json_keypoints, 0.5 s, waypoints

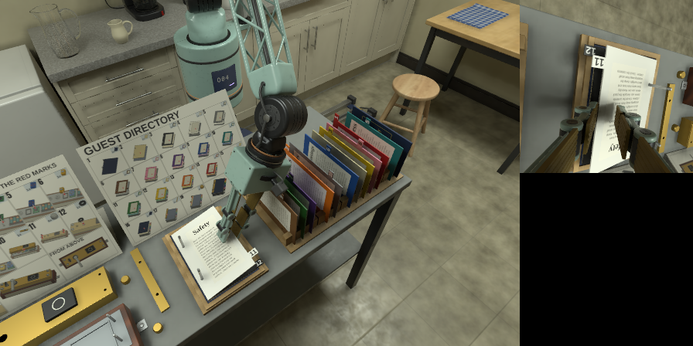R 901 -422 919, -1 -47 -88, 0 -88 47, 30. Base. Camera 1310 -580 1618, -56 36 -74, 57 82 -4
{"arm": {"points": [902.1, -365.5, 1025.0, 901.2, -399.7, 907.3, 901.1, -443.9, 930.8]}, "base": [0.0, 0.0, 0.000]}

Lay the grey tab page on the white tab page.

{"arm": {"points": [901.5, -361.9, 1024.9, 900.9, -384.0, 904.4, 900.7, -430.4, 923.2]}}
